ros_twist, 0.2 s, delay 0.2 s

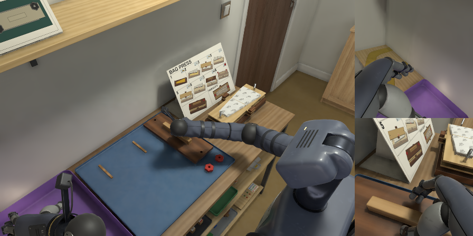R 676 -237 68, 49 -3 -87, -7 -100 0, 50, tips 15 14 125, 24 79 126, 6 79 125, -10 41 66, -22 39 59. L 535 447 421, 69 -33 -65, -48 -87 -7, 96, tips 15 12 123, 21 -106 124, 4 -106 125, -13 -107 122, -28 -104 102. Camera 66 488 1029, 47 -56 -68, -77 -64 -1

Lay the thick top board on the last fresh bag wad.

right_twist: {linear: {x: 0.008, y: 0.001, z: -0.029}, angular: {x: 0.00, y: 0.00, z: 0.00}}
right_gripper: {position: 0.050}
right_thumb: {thumb_x: 0.000, thumb_y: 0.000, thumb_z: 0.000}
right_index: {index_x: 0.000, index_y: 0.000, index_z: 0.000}
right_middle: {middle_x: 0.000, middle_y: 0.000, middle_z: 0.000}
right_ring: {ring_x: 0.000, ring_y: 0.000, ring_z: 0.000}
right_little: {little_x: 0.000, little_y: 0.000, little_z: 0.000}
left_twist: {linear: {x: 0.000, y: 0.000, z: 0.000}, angular: {x: 0.00, y: 0.00, z: 0.00}}
left_gripper: {position: 0.096}
left_thumb: {thumb_x: 0.000, thumb_y: 0.000, thumb_z: 0.000}
left_index: {index_x: 0.000, index_y: 0.000, index_z: 0.000}
left_middle: {middle_x: 0.000, middle_y: 0.000, middle_z: 0.000}
left_ring: {ring_x: 0.000, ring_y: 0.000, ring_z: 0.000}
left_little: {little_x: 0.000, little_y: 0.000, little_z: 0.000}
